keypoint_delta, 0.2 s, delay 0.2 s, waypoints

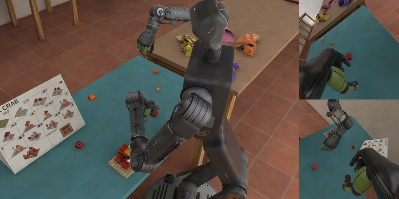R 22 829 1305, 0 100 1, -49 1 -87, 14, tips 17 26 106, 17 67 108, 7 43 74, -10 40 66, -21 39 59. L 33 1068 1098, 2 100 -1, -49 0 -87, 29, tips 15 -14 124, 16 -73 125, 6 -44 72, -10 -40 65, -21 -39 59. Base. Camera 1164, 2 65 76, 100 -4 0

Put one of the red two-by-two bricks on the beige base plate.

R500500500502500505497500497t500500500i500500500m500500500r500501499l500500500 L517505556503500504496500498t500498500i499495500m499500502r500500501l500500501 B500500500
